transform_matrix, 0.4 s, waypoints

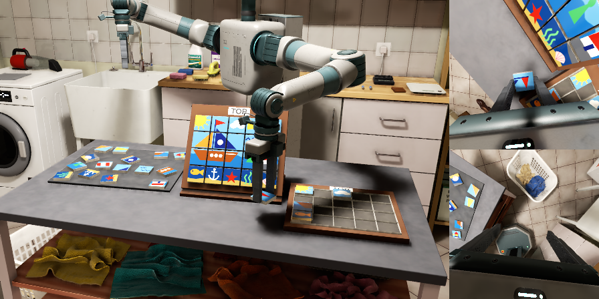R 509 -278 301, 0 0 -100, -35 -94 0, 128. L 468 717 74, 1 0 -100, -94 -35 -1, 51. Base. Camera 1128 1608 610, -48 -81 -35, -86 51 0
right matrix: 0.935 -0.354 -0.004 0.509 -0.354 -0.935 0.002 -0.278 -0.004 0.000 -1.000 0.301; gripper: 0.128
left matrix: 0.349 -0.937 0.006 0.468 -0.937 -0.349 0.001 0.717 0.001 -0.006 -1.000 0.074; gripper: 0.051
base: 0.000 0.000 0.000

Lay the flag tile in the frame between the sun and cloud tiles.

right matrix: 0.935 -0.354 -0.004 0.508 -0.354 -0.935 0.003 -0.278 -0.004 -0.001 -1.000 0.301
left matrix: 0.548 -0.836 0.004 0.354 -0.836 -0.548 0.007 0.755 -0.004 -0.007 -1.000 0.070; gripper: 0.045
